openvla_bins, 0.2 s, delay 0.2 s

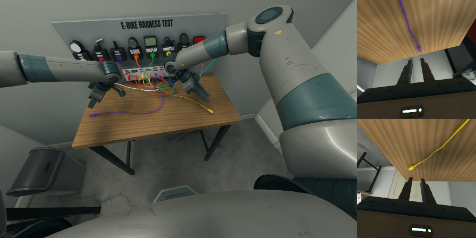R 158 -120 666, 70 49 51, 13 -80 59, 28. L -465 -84 642, -71 42 57, 1 80 -59, 28. Base. Camera 555, 0 -59 -81

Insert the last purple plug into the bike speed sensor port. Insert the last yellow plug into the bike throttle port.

133 134 130 128 132 132 57 124 131 131 128 126 125 57 128 128 128
